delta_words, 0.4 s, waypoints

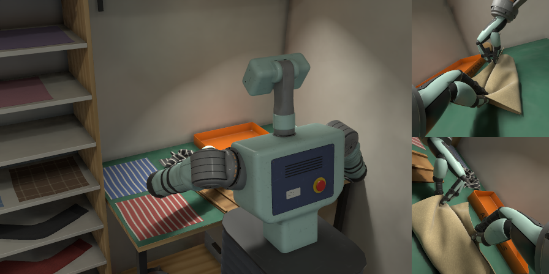R 251 949 1721, -7 100 6, -74 -10 67, 0, tips 14 33 105, 19 41 105, 4 37 104. L 159 979 1660, 49 87 7, -27 23 -94, 0, tips 13 -33 105, 18 -41 105, 4 -38 106. Base. Camera 1013, 1 44 90, 100 -2 0

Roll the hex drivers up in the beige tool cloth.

R right 6 up 1 near 9 tipaway 4 cw 2 tipleft 4t502527487i496482490m500492495 L right 0t503470485i497519490m500509495
